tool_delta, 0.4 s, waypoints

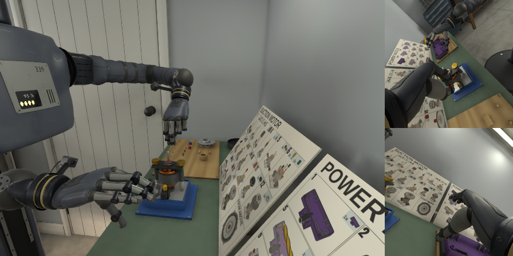R -110 246 313, 77 64 2, 64 -76 -11, 96, tips 15 -12 123, 21 106 124, 4 106 125, -13 107 122, -28 104 102. L -68 211 591, -1 100 -2, 19 3 98, 5, tips 15 -36 124, 23 -55 125, 6 -57 125, -10 -42 56, -22 -41 51. Base. Camera 372, 0 28 96, 100 1 0

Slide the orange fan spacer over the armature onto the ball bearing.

R501500500t500500500i500500500m500500500r500500500l500500500 L489428485501499496495t500489497i499505498m500506497r500499499l501501501 B500500500
